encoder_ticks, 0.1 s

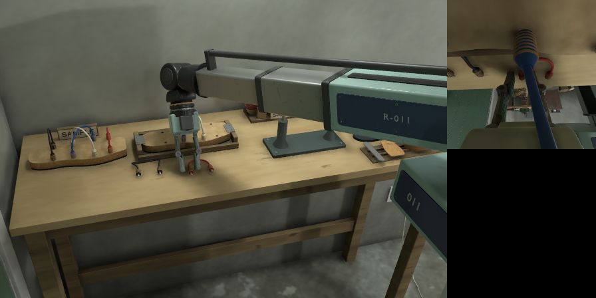R joints 59 77 143 172 16 -103 32, 443 -526 19, 0 52 -86, -100 1 0, 27. Torso joints 704. Camera 622 396 713, -23 -79 -57, -96 27 2
2715,2919,143,172,2232,874,2409,27,704

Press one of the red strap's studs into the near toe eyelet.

2715,2917,143,173,2231,877,2409,27,704
